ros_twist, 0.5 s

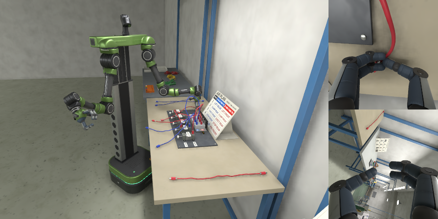R 403 -611 282, 97 18 -16, 8 42 91, 24, tips 0 -21 130, 12 20 130, -12 20 131. L 477 524 8, 9 1 -100, -68 74 -5, 0, tips 0 7 129, 12 -4 132, -12 -2 128. Base. Camera 1358 -1120 804, -58 71 -40, 78 63 0

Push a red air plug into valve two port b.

right_twist: {linear: {x: 0.000, y: -0.001, z: 0.000}, angular: {x: 0.00, y: 0.00, z: 0.00}}
right_gripper: {position: 0.024}
right_thumb: {thumb_x: 0.000, thumb_y: 0.000, thumb_z: 0.000}
right_index: {index_x: 0.000, index_y: 0.000, index_z: 0.000}
right_middle: {middle_x: 0.000, middle_y: 0.000, middle_z: 0.000}
left_twist: {linear: {x: -0.001, y: -0.002, z: -0.001}, angular: {x: 0.00, y: 0.00, z: 0.00}}
left_gripper: {position: 0.040}
left_thumb: {thumb_x: 0.000, thumb_y: 0.054, thumb_z: 0.009}
left_index: {index_x: 0.000, index_y: -0.065, index_z: 0.007}
left_middle: {middle_x: 0.000, middle_y: -0.057, middle_z: 0.005}
cmd_vel: {linear: {x: 0.000, y: 0.000}, angular: {z: 0.000}}
